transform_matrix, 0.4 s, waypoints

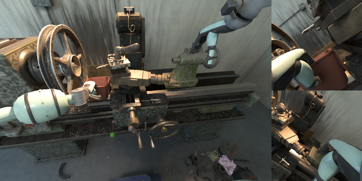R 500 -320 347, 0 0 -100, 100 0 0, 96, tips 15 -12 123, 21 106 124, 4 106 125, -13 107 122. L 678 186 57, 44 1 -90, -90 0 -44, 4, tips 15 -36 123, 21 -57 124, 4 -52 124, -12 -53 121. Camera 133 -11 518, 75 -10 -66, -13 -99 0
right matrix: 0.001 1.000 -0.001 0.500 1.000 -0.001 -0.002 -0.320 -0.002 -0.001 -1.000 0.347; gripper: 0.096; thumb: 0.015 -0.012 0.123; index: 0.021 0.106 0.124; middle: 0.004 0.106 0.125; ring: -0.013 0.107 0.122
left matrix: 0.005 -0.896 0.445 0.678 -1.000 -0.003 0.006 0.186 -0.004 -0.445 -0.896 0.057; gripper: 0.004; thumb: 0.015 -0.036 0.123; index: 0.021 -0.057 0.124; middle: 0.004 -0.052 0.124; ring: -0.012 -0.053 0.121

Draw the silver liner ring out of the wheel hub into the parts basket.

right matrix: 0.001 1.000 0.001 0.500 1.000 -0.001 -0.001 -0.320 -0.001 0.001 -1.000 0.349
left matrix: 0.004 -0.910 0.415 0.683 -1.000 -0.001 0.008 0.186 -0.006 -0.415 -0.910 0.057; gripper: 0.000; thumb: 0.017 -0.055 0.116; index: 0.021 -0.051 0.123; middle: 0.005 -0.046 0.121; ring: -0.012 -0.050 0.120
